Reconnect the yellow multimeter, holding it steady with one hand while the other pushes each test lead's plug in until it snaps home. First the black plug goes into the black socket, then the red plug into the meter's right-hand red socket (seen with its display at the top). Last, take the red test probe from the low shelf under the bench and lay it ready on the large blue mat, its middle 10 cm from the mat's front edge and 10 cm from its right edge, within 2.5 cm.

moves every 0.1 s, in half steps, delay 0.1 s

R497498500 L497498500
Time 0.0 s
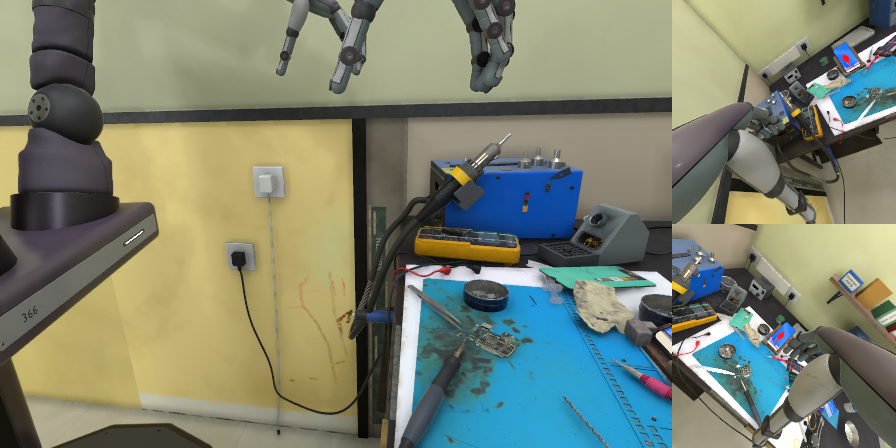C518 R518496349500600500600500502114t515476637i521609641m504609641r487610636l472611618e404423321 L493488440500600500400500498114t515524637i521391641m504391641r487390636l472389618e378422467

Lm500502500
Li498500500m500520499r500512501l500503502
Li496500500m500553482r501549491l498528508
Li495500500m502566459r502571464l501567494
R498498499 Li496500500m503550444r504560438l505576460
Lr503529450l507546439
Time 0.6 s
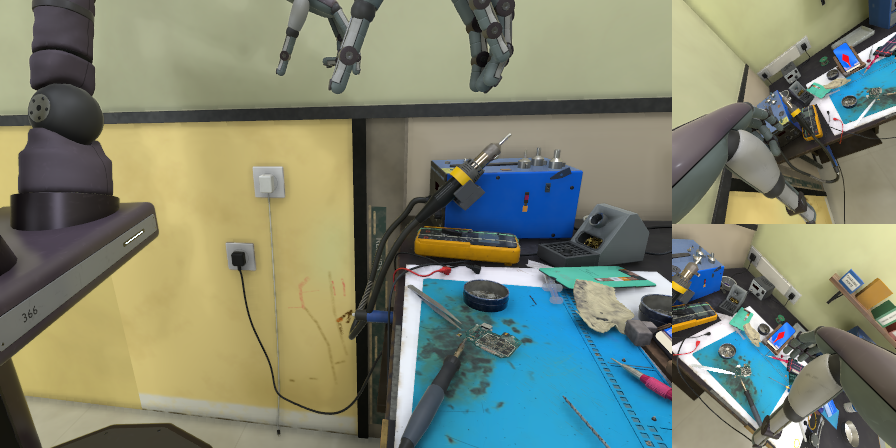C518 R518496349500600500600500502114t515476637i521609641m504609641r487610636l472611618e404423321 L493488440500600500400500498084t515525637i516391641m506460601r490462601l473456612e378422467

Lr501506471l504513453
Lm500501494r500500491l502498483
Lr500500495l501499494
Rm500498500
Ri498500500m500476498r500488501l500497502
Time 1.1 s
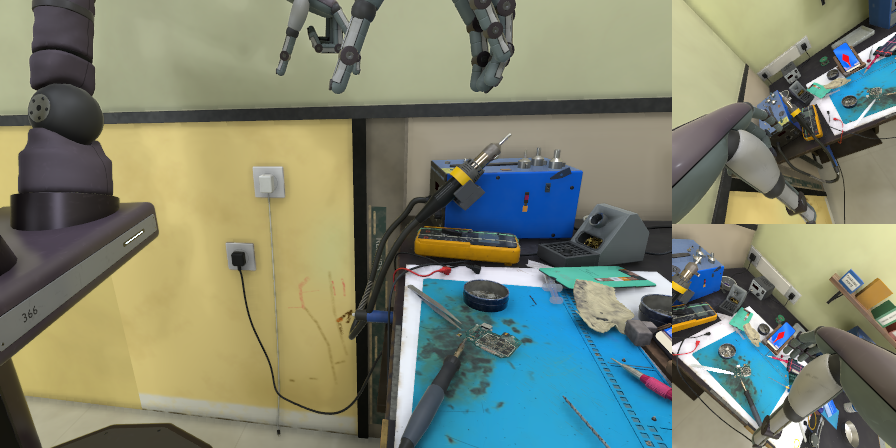C518 R518496349500600500600500502114t515476637i521609641m504609641r487610636l472611618e404423321 L493488440500600500400500498082t515525637i515391641m507465580r491468571l478469563e378422467

Ri496500500m501443479r501451491l498472508
Ri495500500m502433452r502429464l501433494
Ri496500500m502454446r504440438l505424460
Rm502482463r503471450l507454439
Rr502493476l504487453
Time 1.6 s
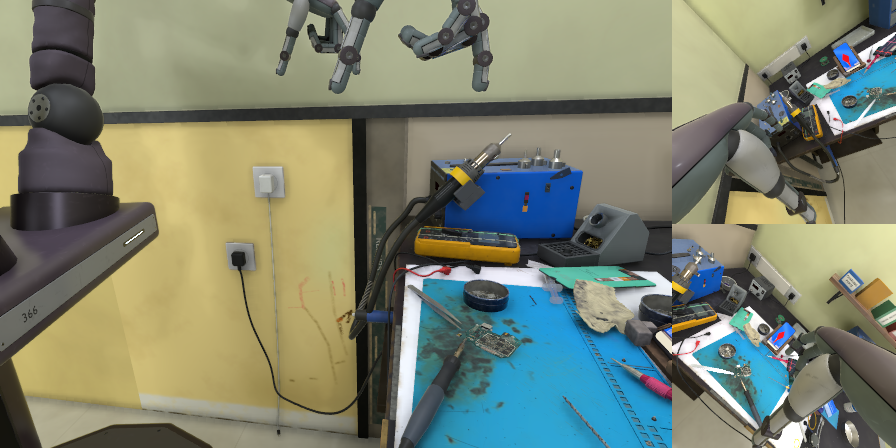C518 R518496349500600500600500502082t515475637i515609641m506536585r491532580l476529584e404423321 L493488440500600500400500498082t515525637i515391641m507465580r491468570l478469562e378422467

Rm500499495r500499492l502502483
Rt500501500i500499500r500500494l501501494
R500502503t500511502i500488500m500500498 L502504501
R505508509503498500500t500513502 L505514504497502500500
R513520521504494501500t500515502i500488500 L512532510494502501500
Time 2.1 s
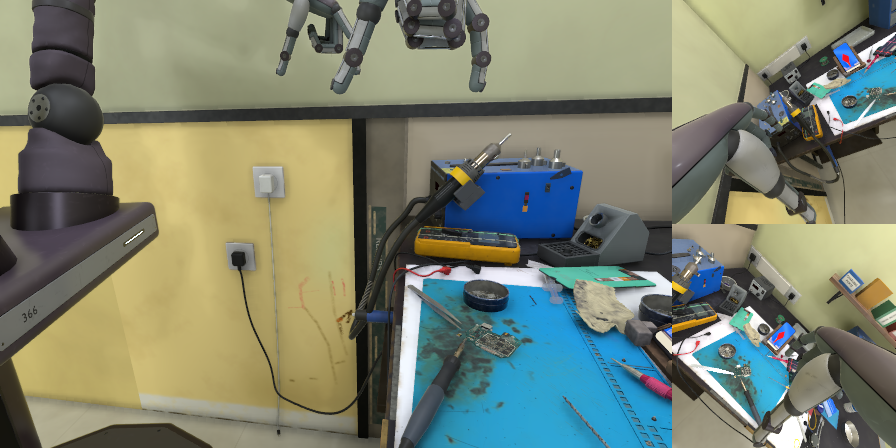C518 R519497350500600500600500502069t515483639i515600641m506535580r491532571l478531563e405424322 L493489440500600500400500499082t515525637i515391641m507465580r491468570l478469562e378422467

R523532535509490502500i500488500 L520550516489504501500
R535548549512486502500i500488500 L529572524484506500500
R545562562513482503500i500488500 L540592530482508500500
R553572572516480503500t500504498i500488500 L546608535479510501500
R559580579517478504500t500509499i500488500 L552616538476510501500
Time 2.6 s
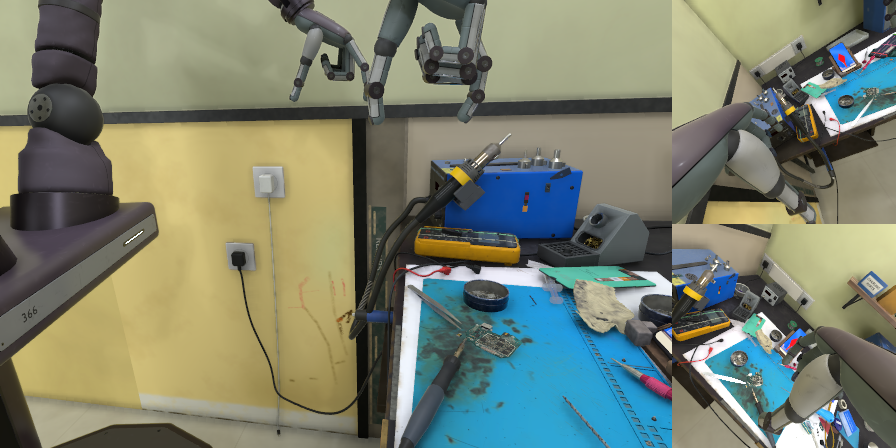C518 R526507360497600508599502512050t515493640i515582641m507535580r492532571l478531562e416427325 L500504444498599489400499504082t515525637i515391641m507465580r491468570l478469562e387422467

R559582582520476504500t500511500i500488500 L554622542473510501500
R562584585520476504500t500511500i500488500 L554624542473510501500
R562584585520476504500t500510500i500489500 L554624542474510500500
R562586585520476504500t500508500i500495500 L554622539474510500500
R562586585520476504500t500507500i500496500 L550614533477510499500
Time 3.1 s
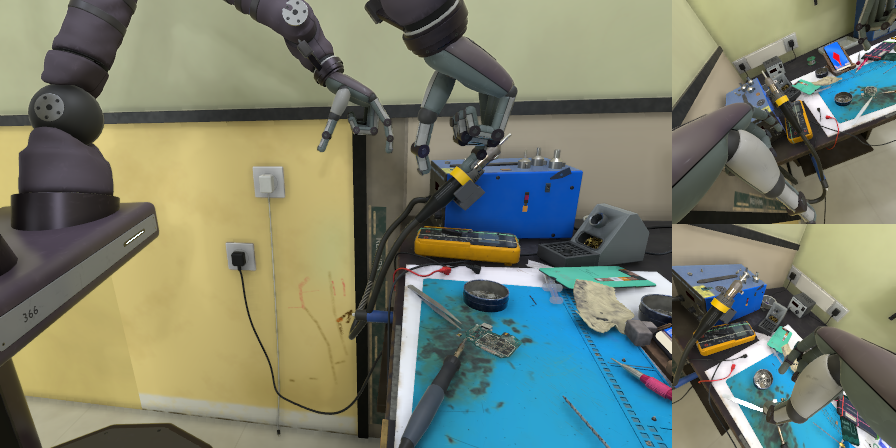C518 R539524379491598520596503529024t515510640i515564641m507535580r492532571l478531562e436441328 L511530451496596472401499511082t515525637i515391641m507465580r491468570l478469562e409431471

R561586584520476504500t500507500 L547604528480508499500
R561584584520476504500t500508500 L542590519484506500500
R559582582520478504500t500499500i500498500 L538578510490504500500
R556582574519480502500t500505499i500491497m500500498r500501498l500501499 L534566502493502499500
R549580563516482503500t500504500i499500500m500500501r500501500l499500500 L531556497
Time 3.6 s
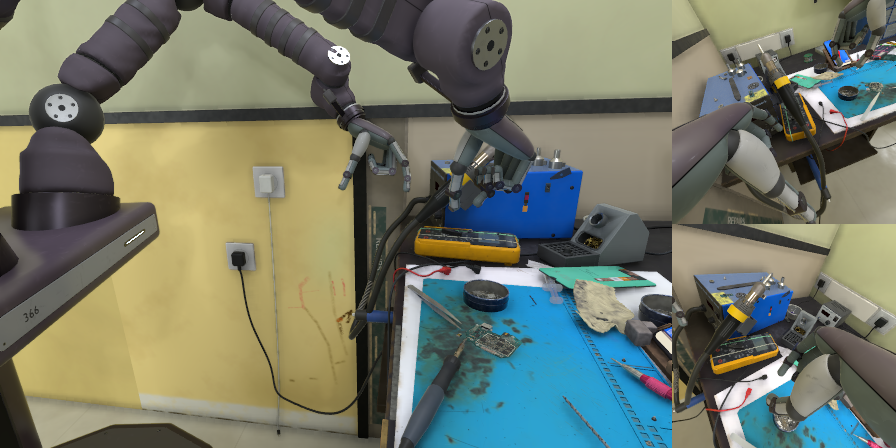C518 R551542397484594530589501545016t515516640i515560640m507535579r492532570l478532562e456466332 L520549455494592462401500516082t515525637i515391641m507465580r491468570l478469562e424446482

R537576549514486501500t500508499i500496499m500500499r500500499l500500499 L528546494
R528570536510490500500t500502500i500505501m500500501r500500501l500500501 L522536495
R518564522507494501500 L517526496500500500500
R510556513l500500501 L509518495
R502550507 L505510497
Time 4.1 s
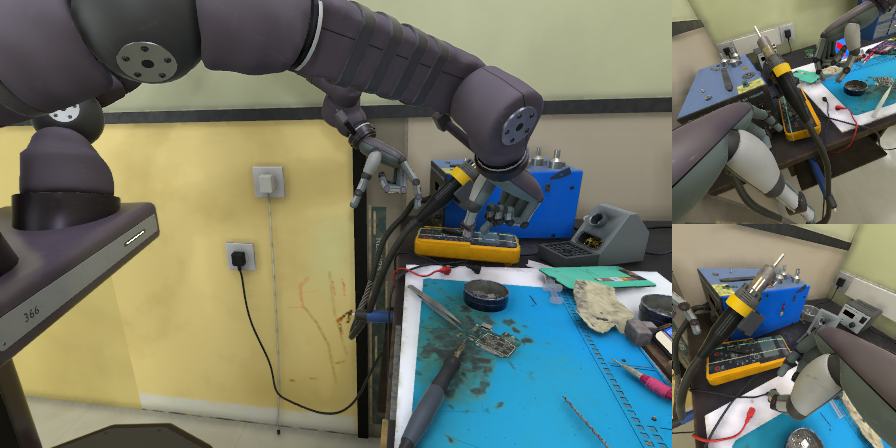C518 R557556405480591535585499552012t515522639i515562640m507535580r491532570l478532563e463485339 L525557454494592461401500516082t515525637i515391641m507465580r491468570l478469562e430452483

R499540502
R498530499
R498522499
R498512499
hold
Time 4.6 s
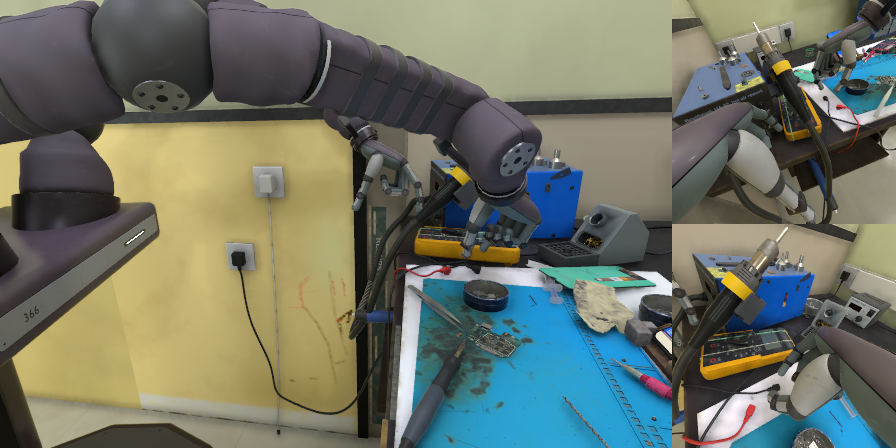C518 R558563405480591536585499552012t515522639i515563640m507535580r491532570l478532563e464490339 L526558454494592461401500516082t515525637i515391641m507465580r491468570l478469562e431453483

hold
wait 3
R496496499 L497496497
hold
hold
L497496497
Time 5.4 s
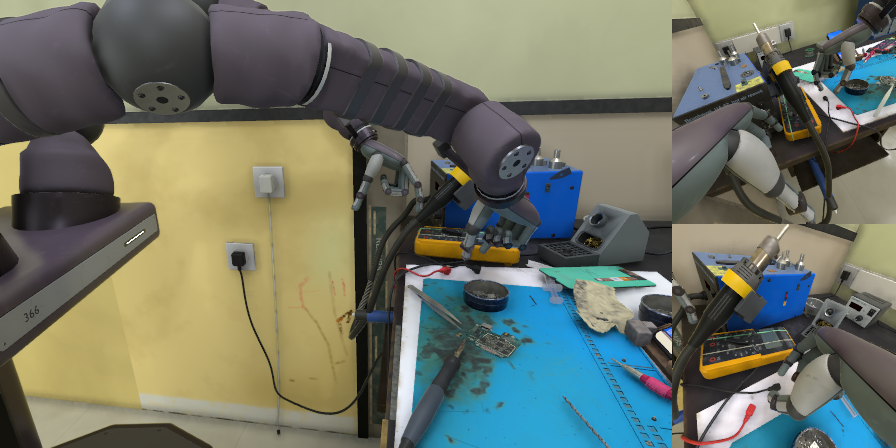C518 R558563405480591536585499552012t515522639i515563640m507535580r491532570l478532563e464489339 L526557454494592461401500516082t515525637i515391641m507465580r491468570l478469562e431452483

hold
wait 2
L504506498
L511514496
L519526495503500500500
R497498497 L522534495
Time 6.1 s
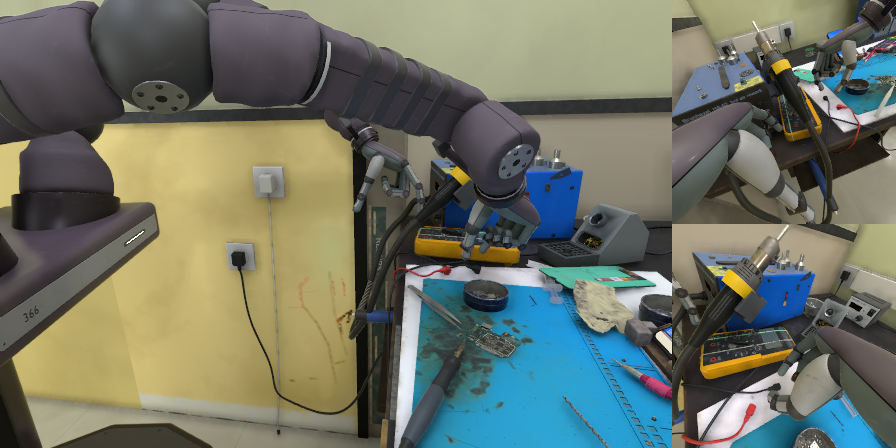C518 R558563405480591536585499552012t515522639i515563640m507535580r491532570l478532563e464489339 L527559454494592461401500516082t515525637i515391641m507465580r491468570l478469562e432454483

L519538495
L511538493498500499500
L502530488496500499500
L496520483492500501500
L491510480487500503500
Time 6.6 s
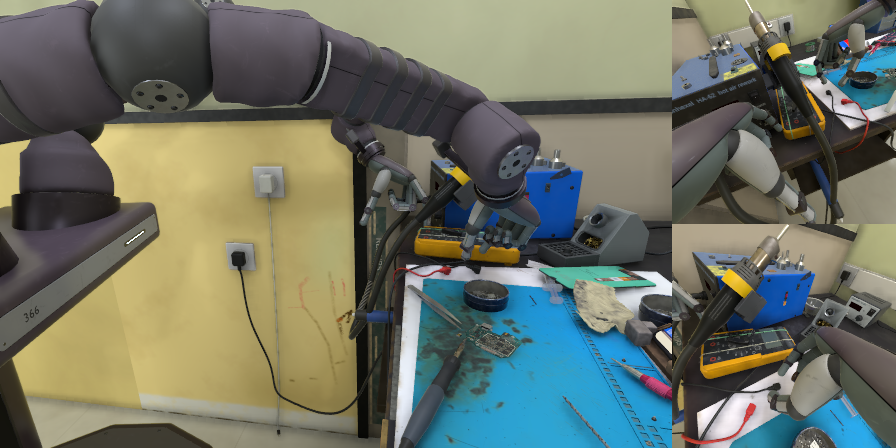C518 R558563405480591536585499552012t515522639i515563640m507535580r491532570l478532563e464489339 L530566452494591460401500516082t515525637i515390640m507465580r491468570l478469562e436460484

L488508474485500503500
L486504470482500503500
L487502469482500503500
L489498473485502503500
L491494480
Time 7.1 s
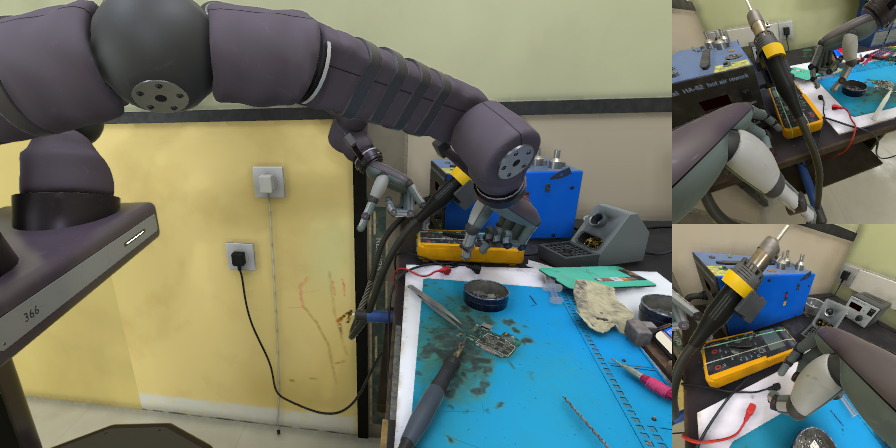C518 R558563405480591536585499552012t515522639i515563640m507535580r491532570l478532563e464489339 L528567447492586449401500515082t515525637i514390640m507465580r491468570l478469562e436464488

L495486491i502501501
L497476497500500500500
L498470499500500500500
L497468495
L494476485497500500500i499499499
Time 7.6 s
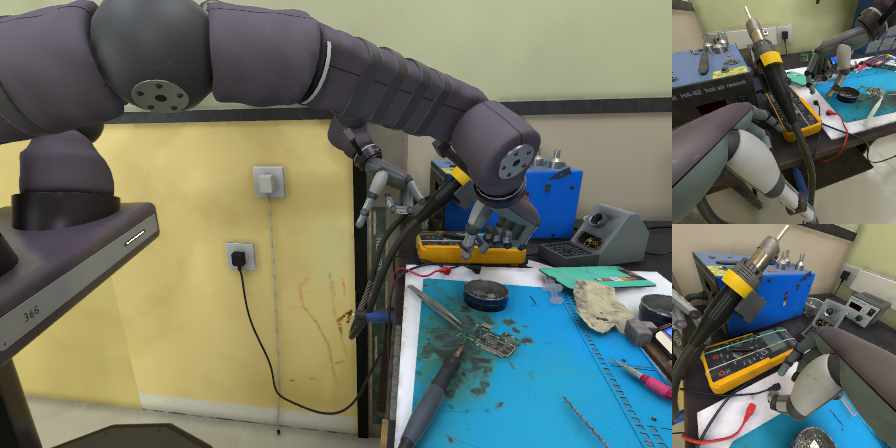C518 R558563405480591536585499552012t515522639i515563640m507535580r491532570l478532563e464489339 L527563445492585448401500516081t515525637i516391641m507465580r491468570l478469562e434461488

L495484478
L495496478497500500500
L494506482497500500500
L496510489
L497510495
